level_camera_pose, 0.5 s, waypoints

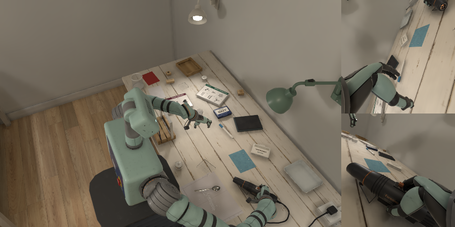R 367 1445 741, -20 91 37, 56 -21 81, 35, tips 14 16 104, 18 68 106, 3 61 106. L 102 1338 1113, -2 98 22, -100 0 -6, 62, tips 13 -2 105, 18 -77 106, 3 -77 105. Base. Camera 1462, -4 74 67, 100 6 0
R592861435480591537556479581035t500500500i500500500m500500500 L525835528498598522400500494062t500500500i500500500m500500500 B500500500

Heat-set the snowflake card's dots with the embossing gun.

R592858435480591537555479580014t501528492i499481496m501487496 L526835528498598522400500494063m500501500
